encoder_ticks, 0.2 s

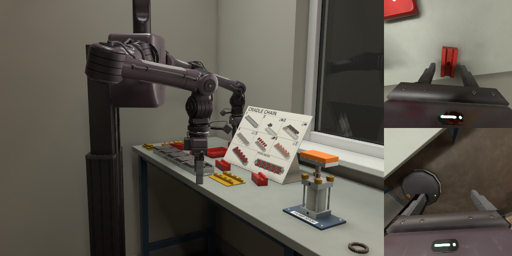R joints 106 98 -121 131 -80 -11 -61, 283 -368 138, -1 0 -100, 7 -100 0, 110. L joints 72 59 -94 41 -70 9 91, 478 592 60, 0 0 -100, -30 95 0, 60. Torso joints 790. Base. Camera 305 -1441 471, -4 98 -17, 100 4 0
3252,3165,674,3541,1135,1917,1350,110,2869,2725,977,2518,1249,2146,3086,60,790,0,0,2048

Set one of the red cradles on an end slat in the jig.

3252,3164,674,3541,1135,1917,1350,110,2851,2705,975,2487,1265,2158,3079,60,790,0,0,2048
